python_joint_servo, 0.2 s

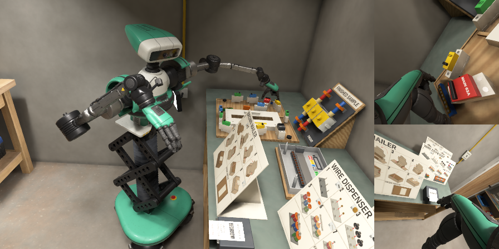R joints 36 85 10 112 86 -93 21, 431 -407 310, 0 0 -100, 100 0 0, 96, tips 15 -12 123, 21 106 124, 4 106 125, -13 107 122, -28 104 102. L joints 104 81 -111 50 92 -40 -12, 462 778 55, -9 25 -96, -93 -36 -1, 68, tips 15 11 123, 16 -101 125, 7 -43 74, -10 -40 66, -21 -39 60. Torso joints 237. Base. Camera 920 -1040 826, -47 74 -49, 84 55 3
right.servo_j([0.623, 1.492, 0.178, 1.955, 1.506, -1.621, 0.370])
right.gripper.move(0.096)
right.move_thumb(0.015, -0.012, 0.123)
right.move_index(0.021, 0.106, 0.124)
right.move_middle(0.004, 0.106, 0.125)
right.move_ring(-0.013, 0.107, 0.122)
right.move_little(-0.028, 0.104, 0.102)
left.servo_j([1.807, 1.419, -1.934, 0.869, 1.613, -0.693, -0.211])
left.gripper.move(0.068)
left.move_thumb(0.015, 0.011, 0.123)
left.move_index(0.016, -0.101, 0.125)
left.move_middle(0.007, -0.043, 0.074)
left.move_ring(-0.010, -0.040, 0.066)
left.move_little(-0.021, -0.039, 0.060)
torso.move(0.237)
base.move(0.000, 0.000, 0.000)

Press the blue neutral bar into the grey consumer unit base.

right.servo_j([0.624, 1.492, 0.177, 1.955, 1.507, -1.620, 0.370])
left.servo_j([1.754, 1.404, -1.944, 0.841, 1.645, -0.642, -0.192])
left.move_index(0.016, -0.104, 0.124)
